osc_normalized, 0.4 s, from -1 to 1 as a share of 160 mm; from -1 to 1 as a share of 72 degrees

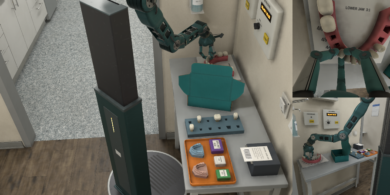R 596 29 64, 8 -17 -98, -93 -38 -1, 15, tips 0 -15 152, 13 8 152, -14 8 152. Base. Camera -744 -1003 1135, 48 61 -63, 74 -67 -7

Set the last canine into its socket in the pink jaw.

[0.001, 0.000, 0.016, 0.000, 0.000, 0.000, 0.74, 0.000, -0.113, 0.043, 0.142, 0.065, 0.071, -0.145, 0.073, 0.079, 0.000, 0.000, 0.000]
